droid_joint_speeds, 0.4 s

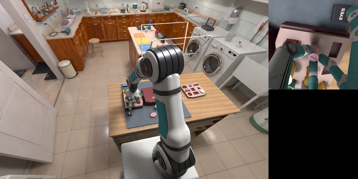R joints -11 28 116 -2 35 -32, 524 83 95, 1 -2 -100, 71 70 -1, 18, tips 0 -17 146, 90 -29 144, 11 14 146, -9 13 147, -96 -32 142. Torso joints 756. Base. Camera 19 173 839, 64 -13 -76, -19 -98 0

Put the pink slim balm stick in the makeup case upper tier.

[0.00, 0.00, 0.00, 0.00, 0.00, 0.00, 0.80, 0.000, -0.016, -0.001, 0.042, -0.013, -0.026, 0.008, 0.015, -0.001, -0.011, 0.014, -0.001, -0.028, -0.008, -0.020, 0.000, 0.000, 0.000, 0.000]
